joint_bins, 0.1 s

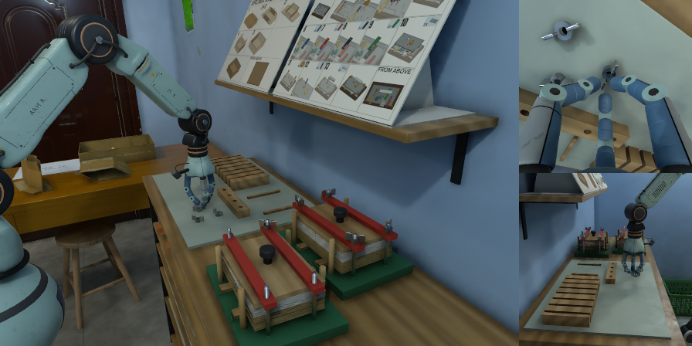R joints -4 33 96 -1 44 -65, 507 32 41, -1 0 -100, 36 93 -1, 14, tips 0 -15 147, 13 7 147, -13 7 147. Torso joints 268. Base. Camera -61 -865 513, 63 69 -35, 73 -68 -4

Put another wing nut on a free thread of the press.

128 129 128 128 127 128 27 128 128 128 128 128 128 128 128 128 128 128 128 128
